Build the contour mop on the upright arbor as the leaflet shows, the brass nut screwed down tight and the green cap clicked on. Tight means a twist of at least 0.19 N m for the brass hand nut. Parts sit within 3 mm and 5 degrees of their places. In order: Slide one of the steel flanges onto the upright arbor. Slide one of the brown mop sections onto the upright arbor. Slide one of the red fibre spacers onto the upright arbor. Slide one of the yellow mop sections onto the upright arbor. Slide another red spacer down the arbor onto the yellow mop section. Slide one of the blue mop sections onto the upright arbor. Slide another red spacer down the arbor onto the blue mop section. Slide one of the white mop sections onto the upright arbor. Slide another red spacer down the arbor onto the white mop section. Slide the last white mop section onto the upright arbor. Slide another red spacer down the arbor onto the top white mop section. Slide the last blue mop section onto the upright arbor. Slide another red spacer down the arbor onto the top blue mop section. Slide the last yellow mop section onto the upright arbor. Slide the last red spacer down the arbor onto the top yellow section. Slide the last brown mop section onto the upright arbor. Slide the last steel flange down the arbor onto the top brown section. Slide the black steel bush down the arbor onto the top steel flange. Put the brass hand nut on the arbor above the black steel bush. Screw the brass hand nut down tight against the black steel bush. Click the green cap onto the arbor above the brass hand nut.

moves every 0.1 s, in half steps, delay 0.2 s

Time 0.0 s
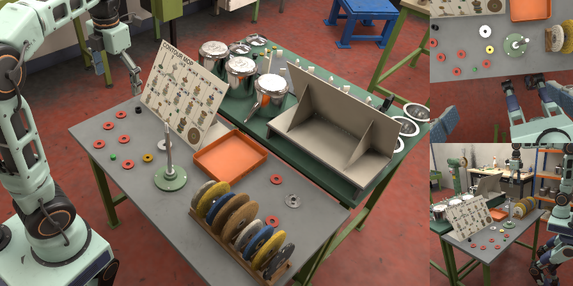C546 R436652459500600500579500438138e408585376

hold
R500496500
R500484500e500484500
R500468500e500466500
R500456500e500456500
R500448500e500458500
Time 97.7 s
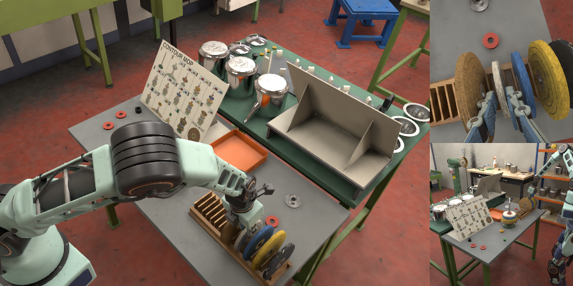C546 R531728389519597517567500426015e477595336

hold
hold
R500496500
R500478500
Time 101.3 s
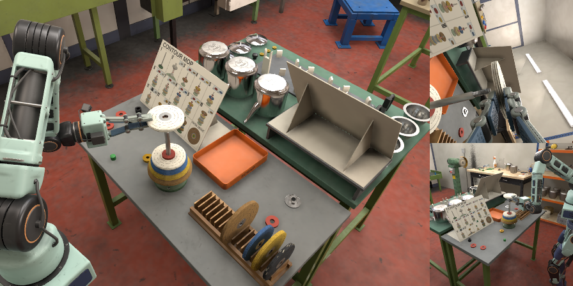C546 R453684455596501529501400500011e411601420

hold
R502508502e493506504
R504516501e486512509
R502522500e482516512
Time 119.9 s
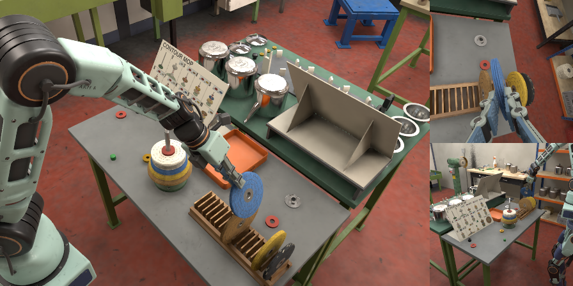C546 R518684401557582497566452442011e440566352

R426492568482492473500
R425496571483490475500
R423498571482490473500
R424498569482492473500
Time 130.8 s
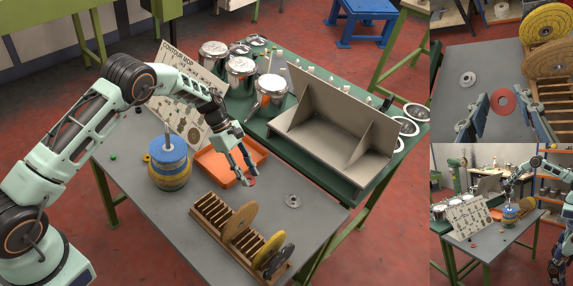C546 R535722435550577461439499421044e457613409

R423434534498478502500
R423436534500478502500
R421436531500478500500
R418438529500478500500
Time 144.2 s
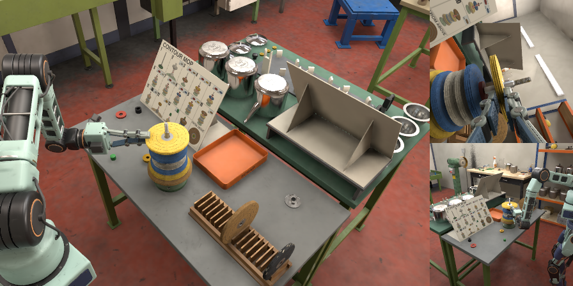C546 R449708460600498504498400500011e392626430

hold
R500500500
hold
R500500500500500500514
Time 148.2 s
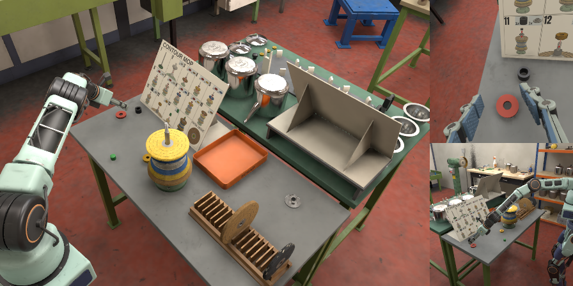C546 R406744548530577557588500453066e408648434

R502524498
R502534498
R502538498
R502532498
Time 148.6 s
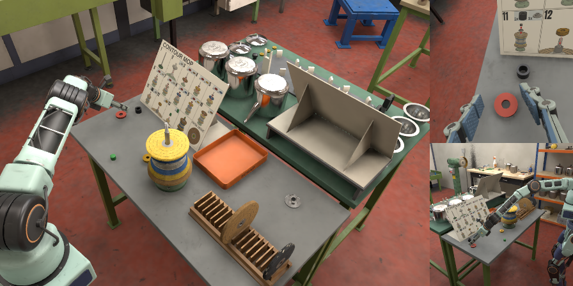C546 R406748548530577557588500453066e408650435

R500524500
R500512500
hold
hold
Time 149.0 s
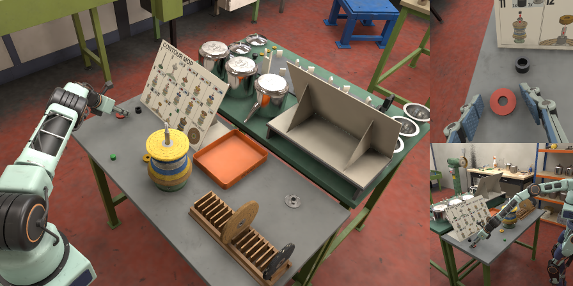C546 R406754547530577557588500453066e406656434

hold
R500500500500500500471
hold
hold
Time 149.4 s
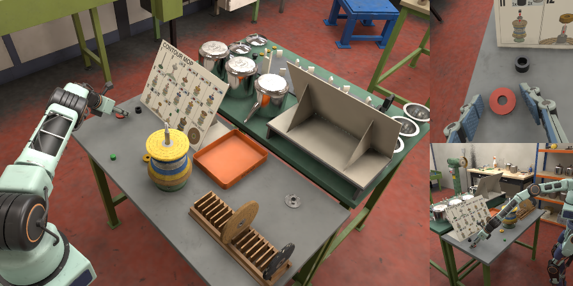C546 R406754547530577557588500453066e406656434

hold
hold
hold
R500490500
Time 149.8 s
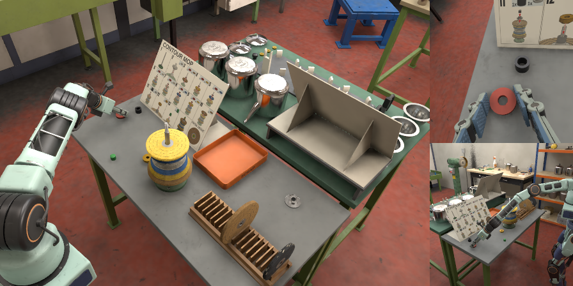C546 R406754547530577557588500453044e406656434

R500470500500500500490
R507448492500502500500
R517434476500506500500
R532430457498510500500e533402493
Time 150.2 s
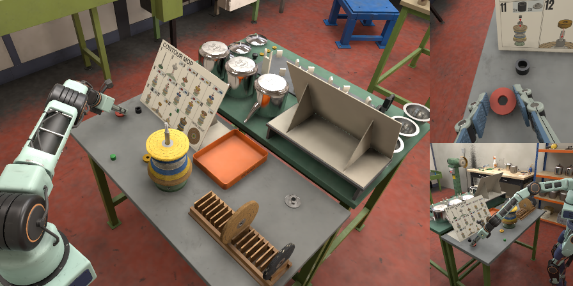C546 R406750547530577557588500453044e407653434

R540434439498512500500e538396484
R549436429498514500500e532394477
R550436426498514498500e531402471
R550436428498514498500
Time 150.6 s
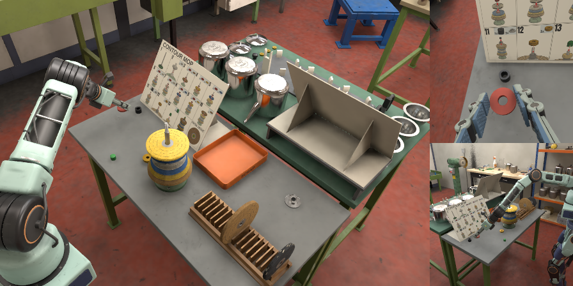C546 R413735537533576555585501447044e413632433

R550440428498514500500
R550438428498514500500
R550436428498514498500
R552438428498514498500
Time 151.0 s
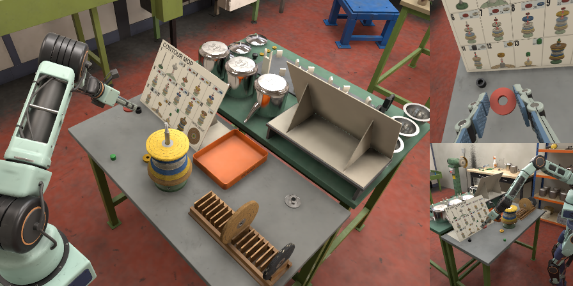C546 R423723523538576552580501440044e419611425

R550440426498514500500
R552440426498514500500
R552438428498514498500
R550440428498514498500
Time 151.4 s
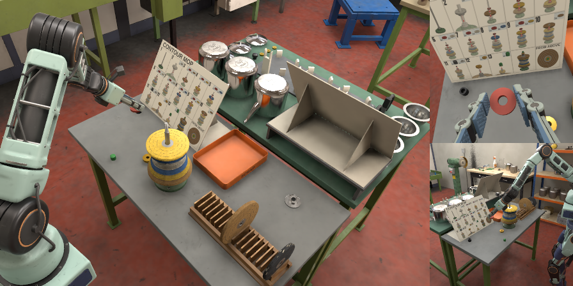C546 R435708505543576548574501432044e423594414

R550438428498514500500
R550440428498514500500
R552440428498512500500e505452427
R552442426498512498500e501456426
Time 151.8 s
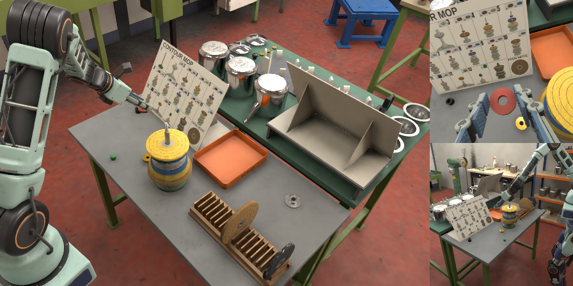C546 R446694489548576543567501426044e424580400

R552444426498514498500
R552452424498514500500
R554466424500514500500
R548482435500512500500
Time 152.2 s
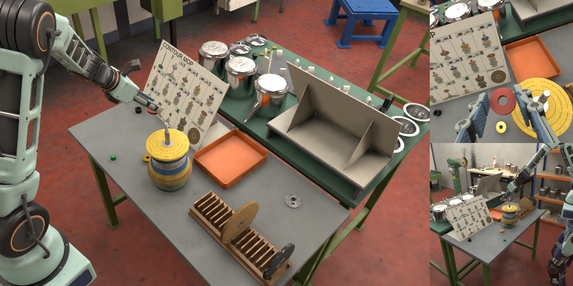C546 R456683475551576539561500421044e424570383

R533498452498508500500
R519504474
R508504490500502500500
hold
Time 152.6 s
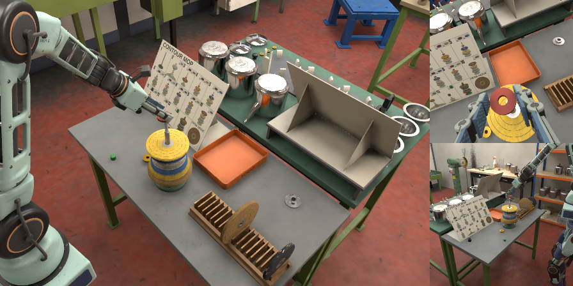C546 R466679460554577535554500416044e422565373

R500500500
hold
hold
R500514500
R502528500
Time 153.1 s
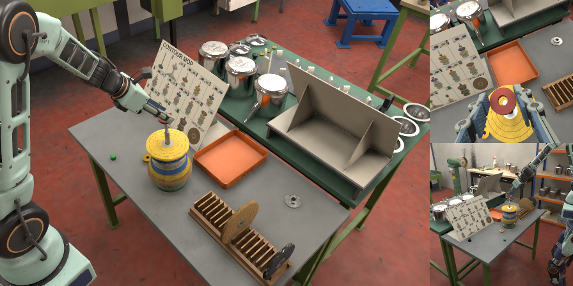C546 R467679459554577535554500416044e422565372

R502538500
R500544498
R498552498
R498560500
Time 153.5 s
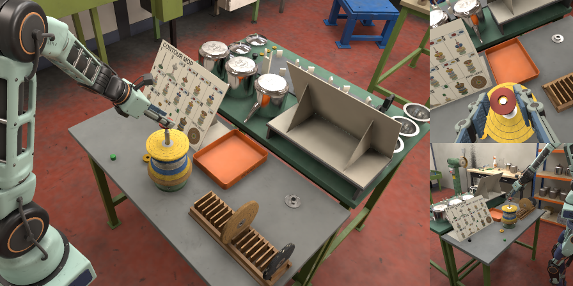C546 R467686459554577535554500416044e423567376

R500564500
R500564498
R498552498
R498536500
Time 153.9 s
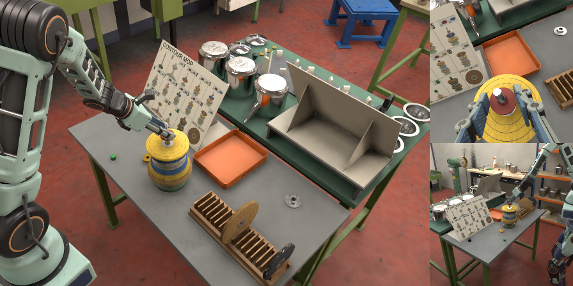C546 R467699459554577535554500416044e428572385

R500516500
hold
R500500498
hold
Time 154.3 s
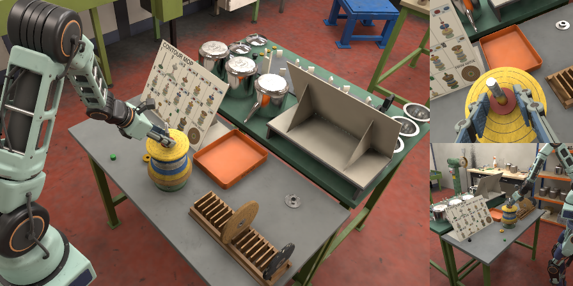C546 R467706459554576535554500416044e431576391

R500500500498500500517
hold
R500500500500500500500
hold
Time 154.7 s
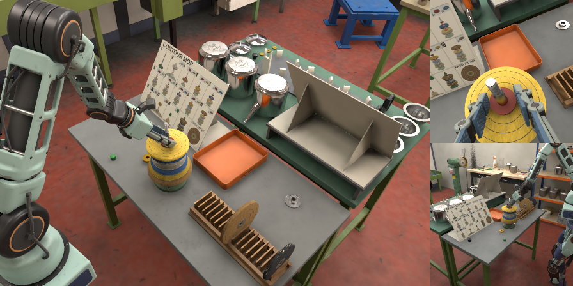C546 R467706459554577534554500416048e431576391

R498498498
R486484491
R474472481
R468466466495498503500
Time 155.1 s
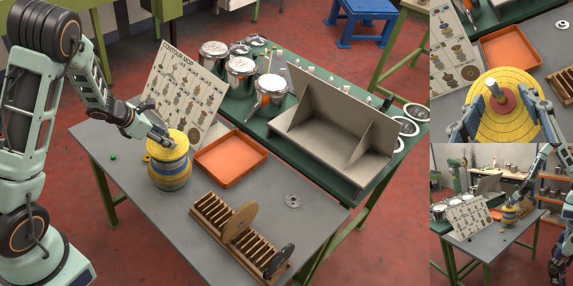C546 R467705459554577534554500416061e431576391

R475466450488498509464
R506474431482498514500
R536484417479498517500
R563494420479498517500
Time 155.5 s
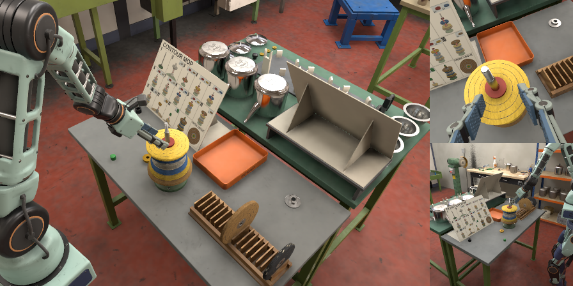C546 R461699452551580532555498416060e425569382

R579498426483498516500
R588502431484498513500
R588504431488496511500e550504463
R584510433492496510500
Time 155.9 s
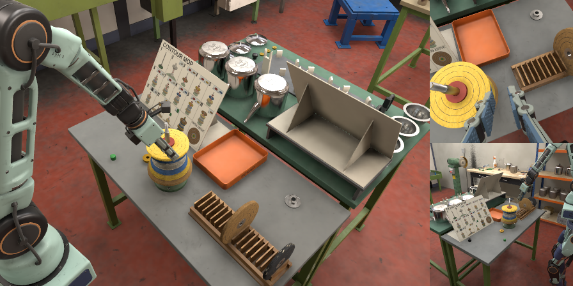C546 R475696433539590520557493418025e427565369

R586512431494496509500
R584516432496494509500
R583520430498494509500
R583522430498494509500
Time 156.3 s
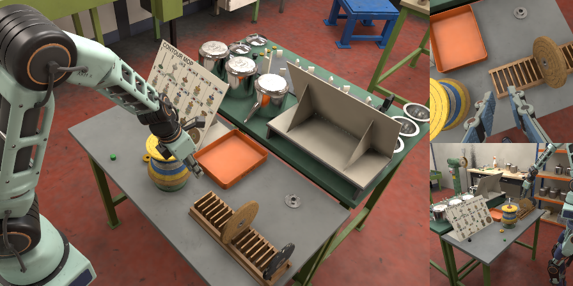C546 R494699418531594515560493420025e438566361

R582524432500492508500
R578526433501492506500
R571526438501494506500
R552522456501494506500e549536451
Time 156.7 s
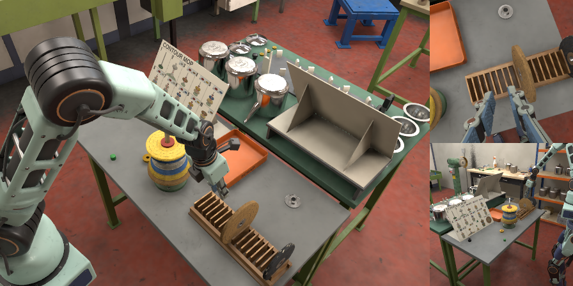C546 R512704403523596516565497424025e453572349

R534520475501496504500e536530466
R516512489
R504504497
hold
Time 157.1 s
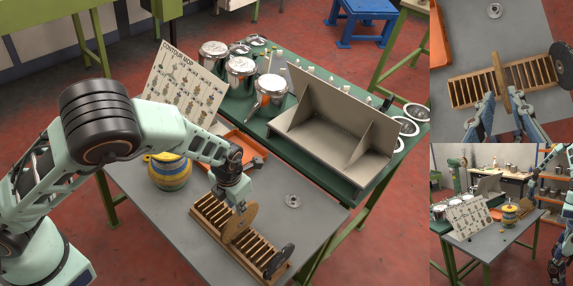C546 R522708395519597518567500426025e463580338

hold
R502514502
R503530504
R505534505
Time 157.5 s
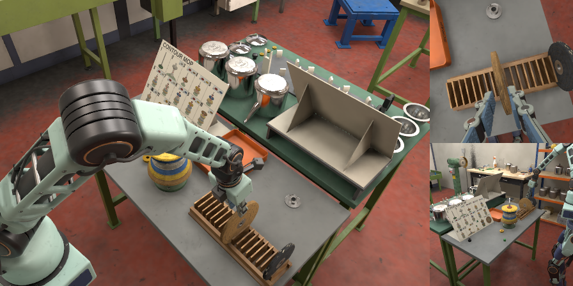C546 R522709394519597518567500426025e464580338

R506530507
R505518503
hold
hold
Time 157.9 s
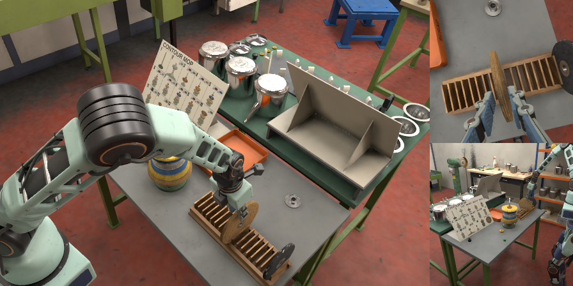C546 R523716396519597518567500426025e468583341

R500498498500500500475
hold
R500500500
hold
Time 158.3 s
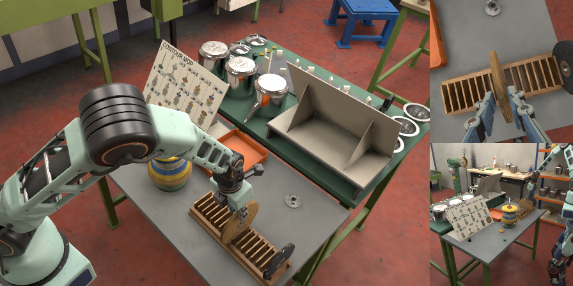C546 R523716396519597518567500426020e468584341

hold
hold
R500498500
R500480500
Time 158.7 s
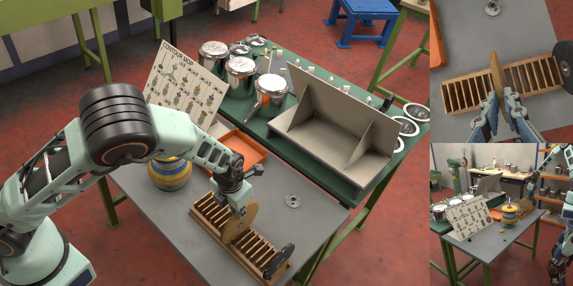C546 R523716396519597517567500426011e468584341

R500456500
R500432500
R500418500
R493434506497498495500
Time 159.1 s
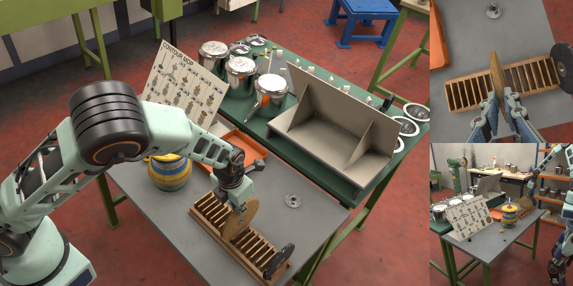C546 R523710396519597517567500426011e466582340

R484454513493496487500
R464470532488492480500e443462551
R446472546483490475500e429460572
R436474556482490471500e421464582
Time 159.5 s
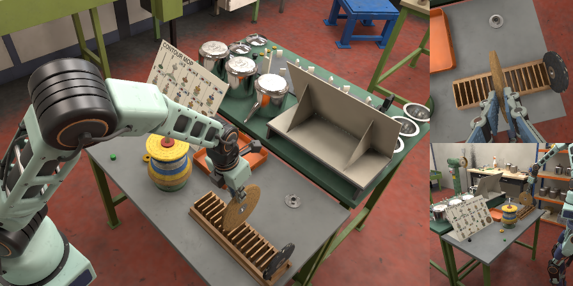C546 R521697398525596515569493428011e456574340

R431476559481488469500e428474574
R432480557482488471500
R434480557484490471500
R436482556484490471500
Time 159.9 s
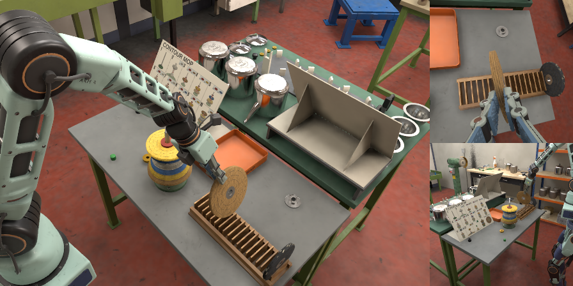C546 R507691410546589504570467437011e440566356

R436482556483490469500
R436484556483490469500
R438486556484488471500
R436488556482488471500
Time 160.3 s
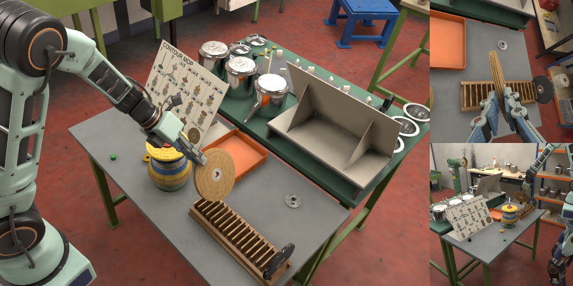C546 R493687422565576498563443447011e433566368

R438490554482490471500
R440490553483490469500e495542583
R441490549483488469500e488546582
R443490549481488469500e478550582
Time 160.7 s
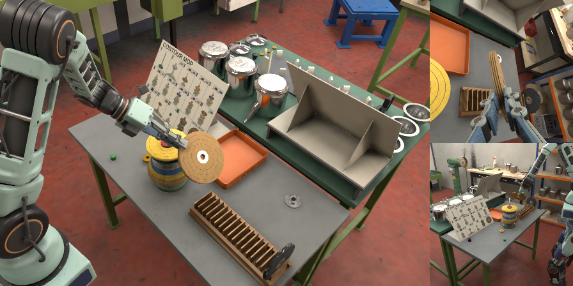C546 R480685432579561495554426460011e431572384

R443490549481488469500e470554582
R444492546483490469500
R446494546483490469500
R446496546481488469500
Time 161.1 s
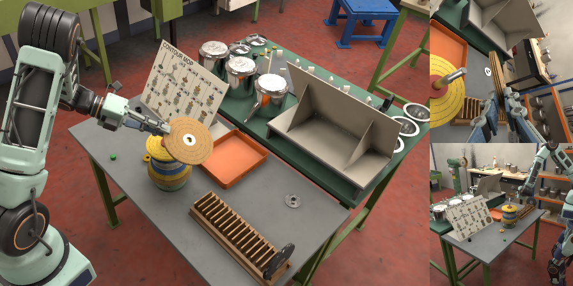C546 R467682443592540495538411475011e427583402

R450498545481488469500e440558557
R451506541484488471500e421556551
R454512536484490473500e412552541
R467514527488492480500e430546529
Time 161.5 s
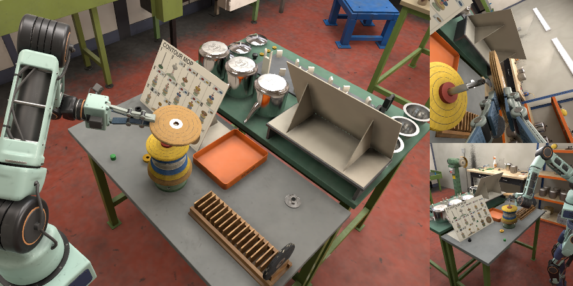C546 R454682455599514499514401492011e416596417

R479514517493494487500e457532517
R491508506496496493500e479518508
hold
hold
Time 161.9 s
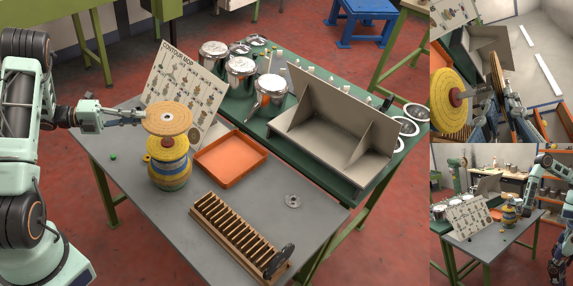C546 R448685460600500504500400500011e401606423

hold
hold
R498510498
R496518499e480512504
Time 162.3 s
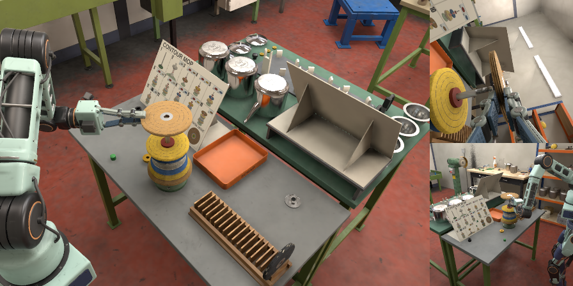C546 R447685460600500504500400500011e400607424

R496526501e466516505
R498530500e462520506
R500542498e465530509
R500554500
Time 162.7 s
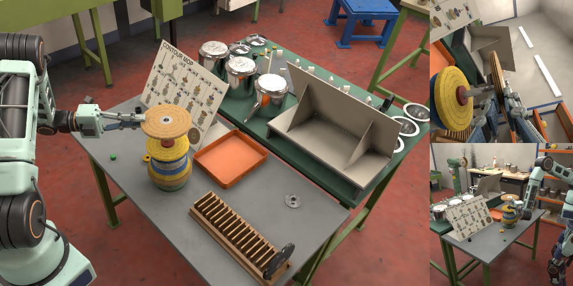C546 R447688460600500504500400500011e396609425

R500558500
R500558500
R500550498
R502538500
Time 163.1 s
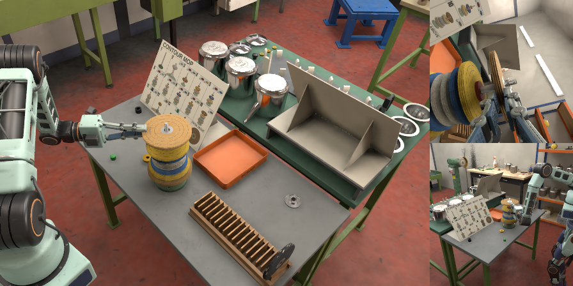C546 R447699460600500504500400500011e391618428

R500518500
hold
hold
hold
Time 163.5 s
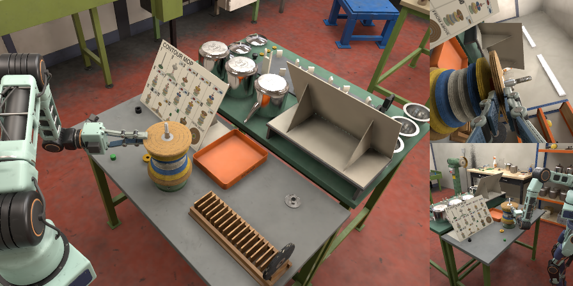C546 R447707460600500504500400500011e390625430

hold
R500498500500500500514
R498496498500500500506
R481496498
R463498498
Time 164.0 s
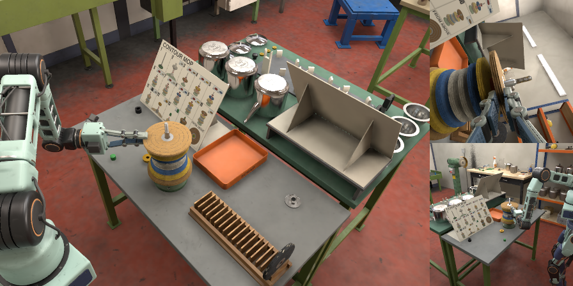C546 R447707460600500504500400500012e391625430

R454498497502502502500
R460494494507504505535
R474478483516508509500
R492460469523512514500
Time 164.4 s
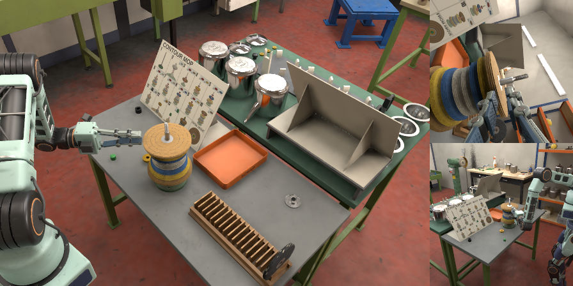C546 R440707459600501504501400500017e387624429

R514448458528514515500
R533446454528516517500
R559456457528516517500e556418466
R580468463530518516500e564430466
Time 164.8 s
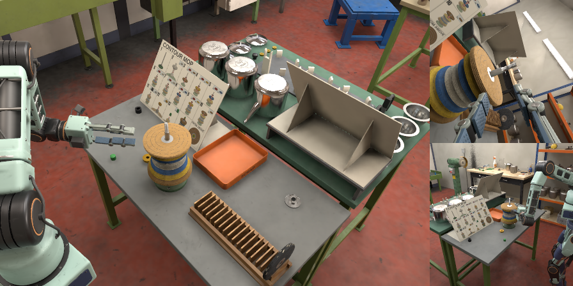C546 R438699453599510497509402483052e389612425

R594482470528518515500e563446469
R599492475525516513500e561456471
R604500478525514513500e560464473
R606504478525514513500e560470473
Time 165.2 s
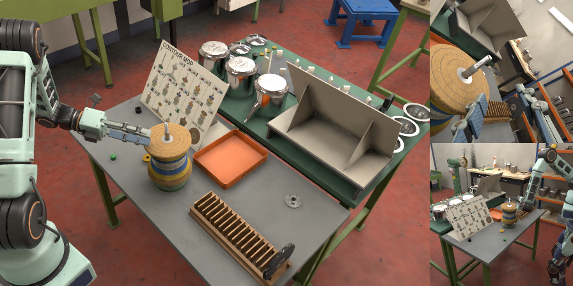C546 R452692445597522490517409463052e402596417

R603508477525514513500e559474471
R601512477525514513500
R600516479525514513500
R602520481527514513500
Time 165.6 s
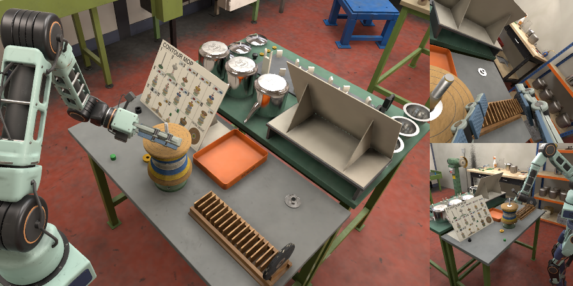C546 R477692440592535484520421442052e415590411

R599526484525512511500
R597530486523512512500
R596534490523512512500
R596538492523512512500
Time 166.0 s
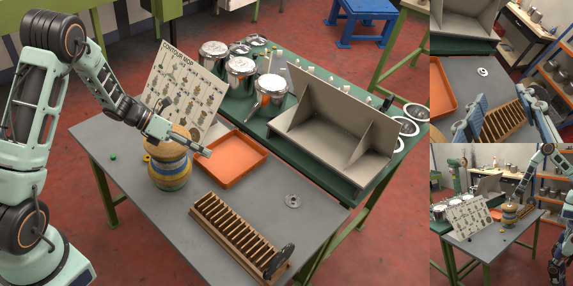C546 R500697436587547482519436426052e427588407

R595542497522512510500
R594546499522512510500
R594550501522514510500
R592552501522514508500
